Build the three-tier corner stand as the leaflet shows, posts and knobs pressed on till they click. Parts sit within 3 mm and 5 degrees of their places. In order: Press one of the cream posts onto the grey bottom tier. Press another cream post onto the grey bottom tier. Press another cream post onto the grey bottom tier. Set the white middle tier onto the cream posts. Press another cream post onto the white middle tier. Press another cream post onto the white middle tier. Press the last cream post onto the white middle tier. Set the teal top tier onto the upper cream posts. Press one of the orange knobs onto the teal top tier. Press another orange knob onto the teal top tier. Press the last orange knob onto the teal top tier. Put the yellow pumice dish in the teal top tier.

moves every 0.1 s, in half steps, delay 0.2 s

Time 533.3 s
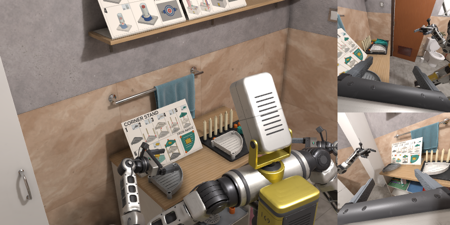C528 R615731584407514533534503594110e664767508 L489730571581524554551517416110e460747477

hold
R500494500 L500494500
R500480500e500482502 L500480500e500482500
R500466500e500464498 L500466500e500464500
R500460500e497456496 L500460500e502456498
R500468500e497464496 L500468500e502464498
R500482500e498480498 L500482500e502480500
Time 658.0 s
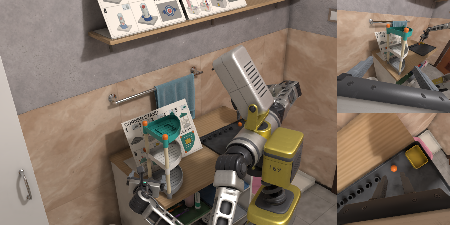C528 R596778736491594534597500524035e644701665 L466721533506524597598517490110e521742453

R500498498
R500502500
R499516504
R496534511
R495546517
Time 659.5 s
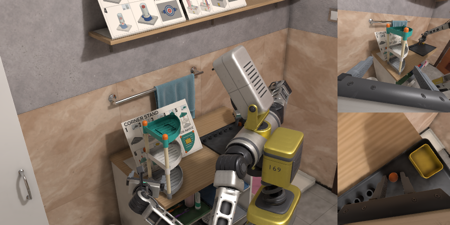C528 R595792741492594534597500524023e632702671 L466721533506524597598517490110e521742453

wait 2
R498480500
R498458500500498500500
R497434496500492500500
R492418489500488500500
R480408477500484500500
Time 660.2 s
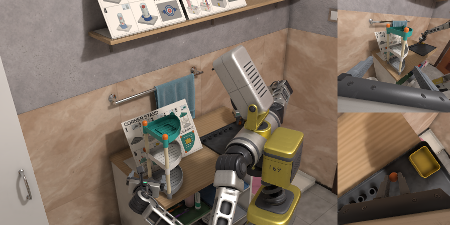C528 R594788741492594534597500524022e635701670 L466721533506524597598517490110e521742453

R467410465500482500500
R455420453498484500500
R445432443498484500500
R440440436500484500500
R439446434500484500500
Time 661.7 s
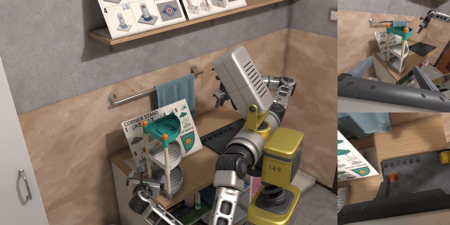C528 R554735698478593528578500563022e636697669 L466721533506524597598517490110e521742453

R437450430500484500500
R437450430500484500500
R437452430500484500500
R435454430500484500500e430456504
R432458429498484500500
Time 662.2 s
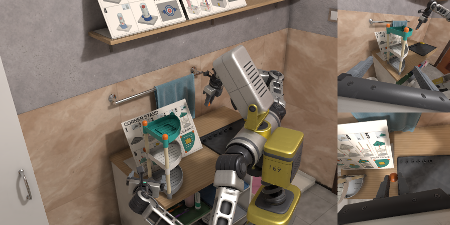C528 R537721679474594524568500574022e621688674 L466721533505524597598517490110e521742453

R432460427498484500500
R432464425500484500500
R432468425500484500500
R431472423500484502500
R431476423500486502500e422466473
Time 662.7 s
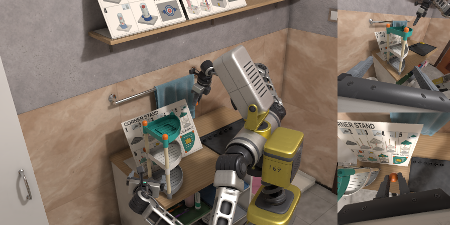C528 R520710659472594520556500583022e600677674 L466721533505524597598517490110e521742453

R432480427500486500500e425468469
R437484434500486500500e431476468
R452490448498488502500
R469494465498492502500
R485498484
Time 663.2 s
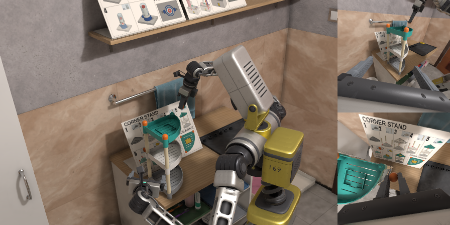C528 R503704641469594516545499589022e579669666 L466721533505524597598518490110e521742453

hold
hold
hold
R491500504
R479502510
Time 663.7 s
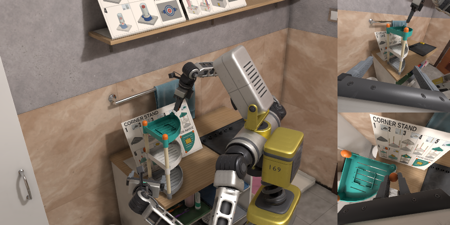C528 R497703635468594514541500591022e575668664 L466721533506524597598517490110e521742453

R474504511
R475504510
R483504507
R491506504
R496510501
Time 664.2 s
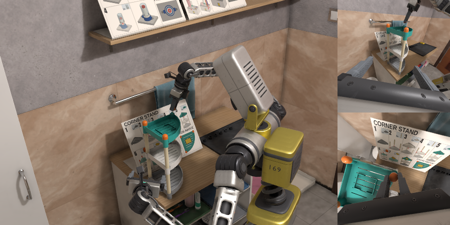C528 R492703637468594514541500591022e572669663 L466721533505524597598517490110e521742453

R500516500
R500522500
R500524500
R500526500
R500526500
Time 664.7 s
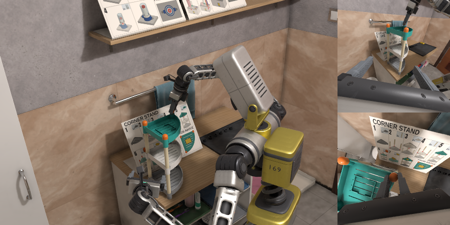C528 R491707637468594514541500591022e571671663 L466721533506524597598517490110e521742453

R498530500
R498540500499500496500
R498540500
hold
hold
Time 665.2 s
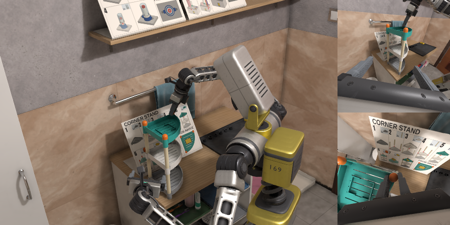C528 R491710637465592516541500591023e571672664 L466721533505524597598518490110e521742453

R500516500
R500504500
R500500500
R500500498499500496515
R500500498500500498500
hold
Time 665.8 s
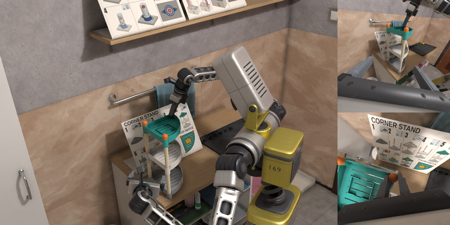C528 R491710637467593515542500591023e571672664 L466722533506524597598517490110e521742453

hold
R502496500
R508482499
R516464497500502500500
R531454503500506500500
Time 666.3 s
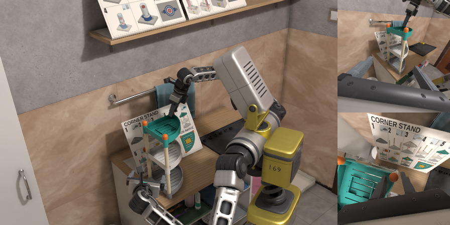C528 R492709637468594515542500591038e571672664 L466721533506524597598517490110e521742453

R545458512500508500500
R559484532500510500500
R568514549500508500497e571512532
R572534560500508500500e584524536
R572540564500508500500
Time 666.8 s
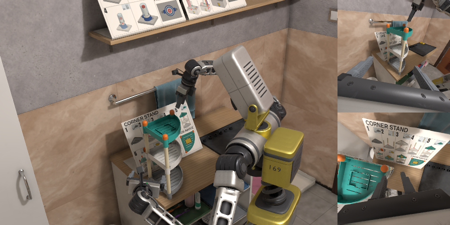C528 R503702641469593517547500588038e578669666 L466721533506524597598517490110e521742453

R572542564500508500500
R572544564500510500500
R572544564500510498500
R572544564502508498497
R572544564502508500500
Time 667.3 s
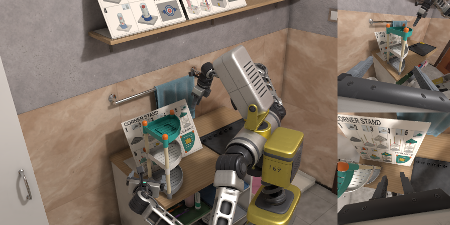C528 R522713659469593519554500584035e601678674 L466721533506524597598517490110e521742453

R572542564500508500500
R572542564500508500500
R572544562500508500497
R574544564500508500500
R574542564500508500500
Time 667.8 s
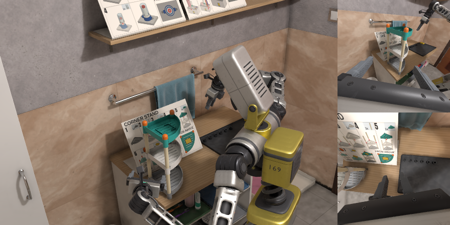C528 R542724676471593522560500580029e625690673 L466721533506524597598517490110e521742453

R572542564500510500500
R571542565502510500497
R572542564502508500500
R574542564500508500500e545522466
R572542564500508500500e541524466
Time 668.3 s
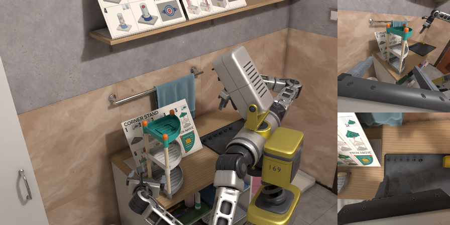C528 R561736693473593524566500575026e644699665 L466721533506524597598517490110e521742453

R572544562500508500500
R572542562502510500500
R574544564502510500496
R572542564500508500500
R572542564500508500500e508508490
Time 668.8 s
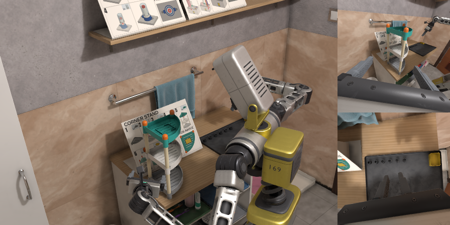C528 R581747711475593527572500569024e654703657 L466721533506524597598517490110e521742453

R572542564502508500500e507506493
R572544564502508500500e502504498
R570546563500510500500e493500507
R562548564500510500497e486500513
R554556561500508500500
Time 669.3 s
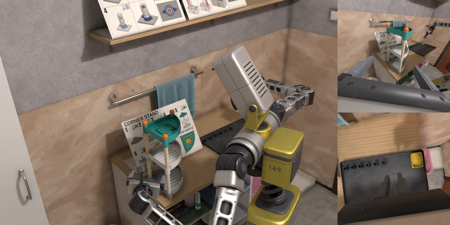C528 R601759728476593528577500564022e657705654 L466721533506524597598517490110e521742453

R541558558502506500500
R526548544502506500500
R513532528
R504516513500502500500
hold
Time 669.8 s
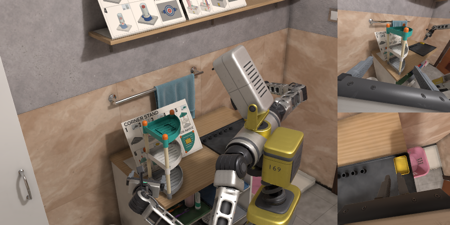C528 R612773742478593530581500559019e650703660 L466721533506524597598517490110e521742453

hold
hold
hold
R497512505
R494526509500502500500
R490538512
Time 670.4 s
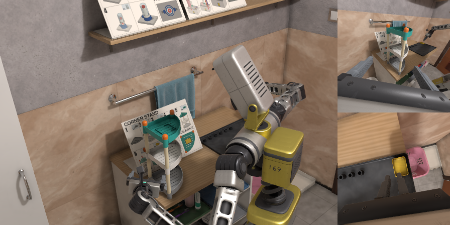C528 R612774743478593530581500558019e648703662 L466721533506524597598517490110e521742453

R490544514
R491546516
R491546516
R490538514502502500500e460510517
R494526509e475514509
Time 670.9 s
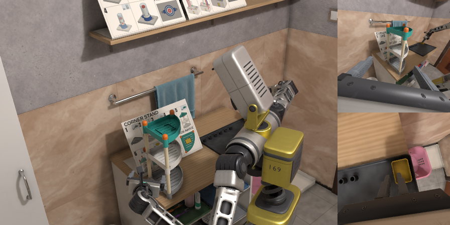C528 R610785747478593530582500558019e639701668 L466721533506524597598517490110e521742453

R497514505e489510504
hold
hold
R500498500500500500481
hold
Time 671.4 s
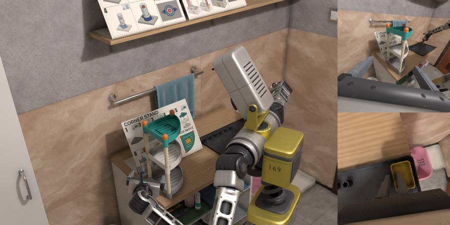C528 R608790749479593531582500557019e633703671 L466721533506524597598517490110e521742453

R500500500
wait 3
R500482498
R500458498498496500500
R497432494500488500500
R490416488500482500500
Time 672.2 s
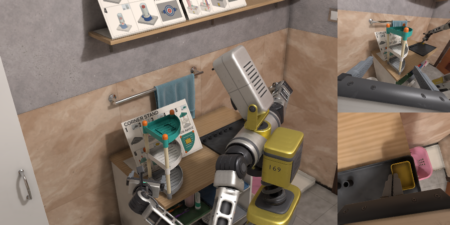C528 R608789749479593531582500557002e634702670 L466721533506524597598517490110e521742453

R479408471500478500500
R470410457498474500500
R461422442500474500500
R453436431500476500500
R446444424500476500500
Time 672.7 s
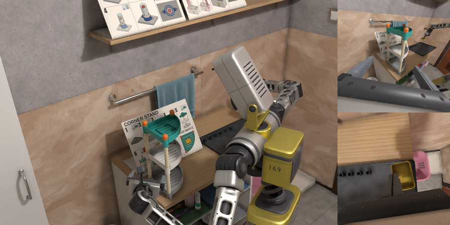C528 R604767743474593526571500570002e647701663 L466721533506524597598517490110e521742453

R443448421498476500500
R443452419498476500500
R443454419498476500500
R444454417498476500500
R444452417498478500500
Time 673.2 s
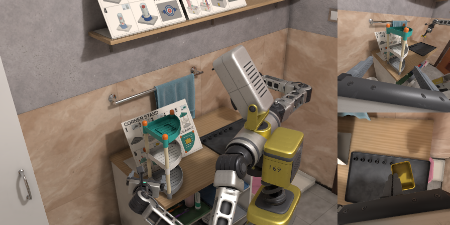C528 R591751723469593521554499584002e655702657 L466721533506524597598517490110e521742453

R445452418498478500500
R443452419498476500500
R443452419498476500500
R445452418498476502500
R445452418498476502500
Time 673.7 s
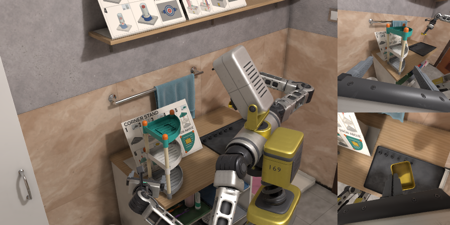C528 R576738701466593514536499593002e655701656 L466721533506524597598517490110e521742453

R445452420498478500500
R445450420500478500500
R445450420500476500500
R445452418498476500500
R445452418498478500500
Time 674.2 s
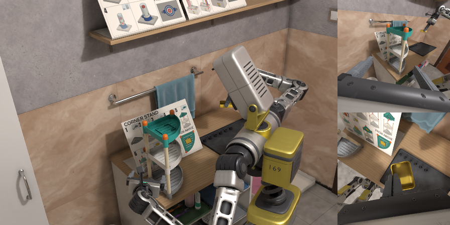C528 R562725679463593506515500599002e648699662 L466721533506524597598517490110e521742453

R443454421500478500500
R441456421500476500500e426462530
R437460422500476500500e421456526
R435460422500476502500
R431468423498476500500
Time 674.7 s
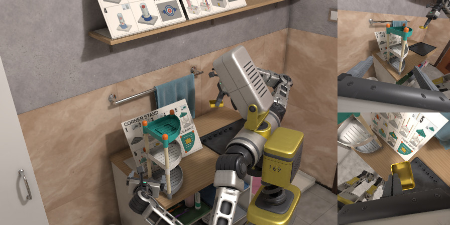C528 R547713657463593498493500600002e631692672 L466721533505524597598517490110e521742453

R428470426498476500500
R426474426500476500500
R424478428500476502500
R421482431498476502500
R419486431498476502500e407470478
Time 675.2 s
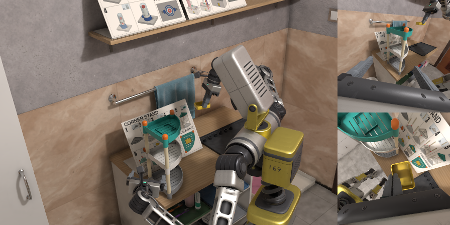C528 R528704637465593490471500596002e605681675 L466721533505524597598517490110e521742453

R417492434500476500500
R415494436500478502500
R416500442500478502500
R422502449500480502500
R440502462500486500500
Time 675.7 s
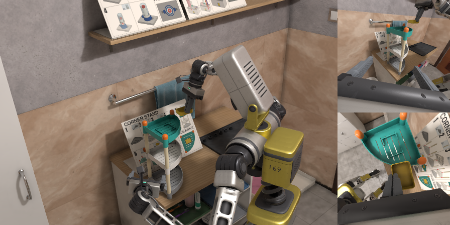C528 R506700618468593482451500587002e579674668 L466721533505524597598517490110e521742453

R461502475500490502500
R482502489
R494500499
hold
hold
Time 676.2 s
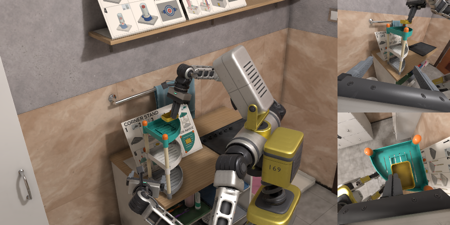C528 R492701609470593478440499580002e564674661 L466721533506524597598517490110e521742453

R490506492
R481512485
R476520482
R477524486
R484530491
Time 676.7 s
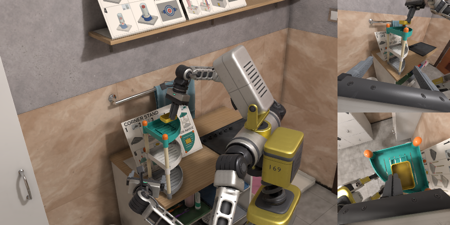C528 R490702608470593478440499580002e562674659 L466721533506524597598517490110e521742453

R491534494
R495530495
R498522498
R500518500
R500516502
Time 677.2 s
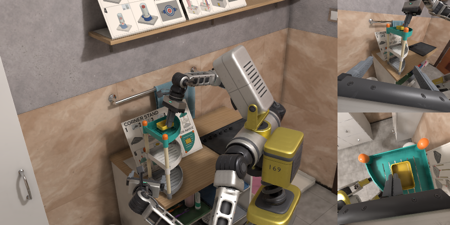C528 R486709605470593478441499580002e559677658 L466721533506524597598517490110e521742453

R500514502
R500512500
hold
R500508500500500498500
hold
